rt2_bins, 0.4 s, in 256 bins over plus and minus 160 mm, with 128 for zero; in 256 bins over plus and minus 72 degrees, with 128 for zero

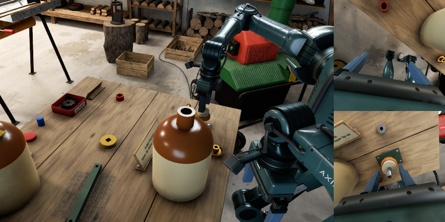R 377 -255 129, 1 -1 -100, -50 -86 0, 52. L 358 201 200, 0 0 -100, 0 -100 0, 110. Base. Camera 589 525 665, -8 -81 -58, -100 6 4

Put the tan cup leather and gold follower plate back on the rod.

0 118 162 162 128 128 128 98 128 128 128 128 128 128 0 128 128 128
